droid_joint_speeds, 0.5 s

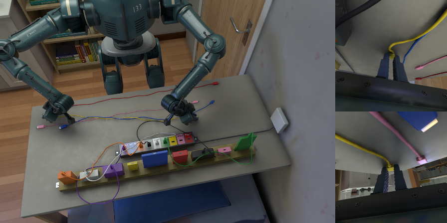R joints 90 60 -120 107 70 -105 -12, 337 -435 16, -31 -63 -71, 89 -45 0, 14. L joints 86 27 -109 83 73 -101 -25, 489 249 18, -7 58 -81, -99 -12 0, 10. Torso joints 409. Base. Camera 1074 5 1052, -52 10 -85, 19 98 0

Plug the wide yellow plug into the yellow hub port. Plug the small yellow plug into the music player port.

[0.17, 0.08, 0.07, 0.14, 0.11, -0.13, 0.03, 1.00, 0.14, 0.14, 0.06, 0.23, 0.09, -0.09, 0.09, 1.00, -0.001, 0.000, 0.000, 0.000]
